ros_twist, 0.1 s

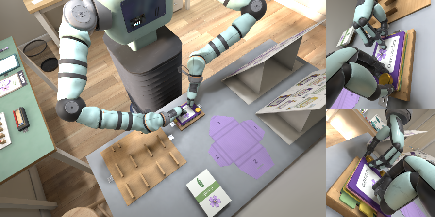R 386 -54 32, 4 42 -91, 8 90 42, 0, tips 18 37 68, 14 42 105, 5 37 63. L 357 25 38, 1 1 -100, -71 70 0, 17, tips 13 -23 104, 20 -53 106, 5 -53 105. Base. Camera 714 -303 819, -45 22 -86, 57 82 -9

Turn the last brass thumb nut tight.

right_twist: {linear: {x: 0.000, y: 0.000, z: 0.000}, angular: {x: 0.00, y: 0.00, z: 0.00}}
right_gripper: {position: 0.000}
right_thumb: {thumb_x: 0.000, thumb_y: 0.000, thumb_z: 0.000}
right_index: {index_x: 0.000, index_y: 0.000, index_z: 0.000}
right_middle: {middle_x: 0.000, middle_y: 0.000, middle_z: 0.000}
left_twist: {linear: {x: -0.004, y: -0.001, z: 0.000}, angular: {x: -0.01, y: 0.04, z: -1.95}}
left_gripper: {position: 0.003}
left_thumb: {thumb_x: 0.000, thumb_y: 0.000, thumb_z: 0.000}
left_index: {index_x: 0.000, index_y: 0.000, index_z: 0.000}
left_middle: {middle_x: 0.000, middle_y: 0.000, middle_z: 0.000}
cmd_vel: {linear: {x: 0.000, y: 0.000}, angular: {z: 0.00}}
